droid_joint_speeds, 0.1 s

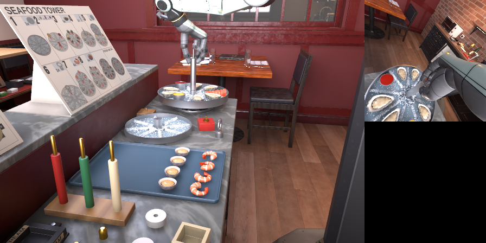R joints 59 52 40 -33 -111 117, 306 -606 209, 0 -1 -100, -100 6 0, 16, tips 19 39 149, 31 74 150, 8 75 150, -13 52 67. Torso joints 782. Base. Camera 959 430 404, -47 -81 -36, -86 50 0

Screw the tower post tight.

[0.00, 0.00, 0.00, 0.00, 0.00, 0.00, 0.85, 0.009, -0.012, 0.001, 0.000, 0.000, 0.000, 0.000, 0.012, -0.011, 0.000, 0.000, 0.000, 0.000, 0.000, 0.000, 0.00]
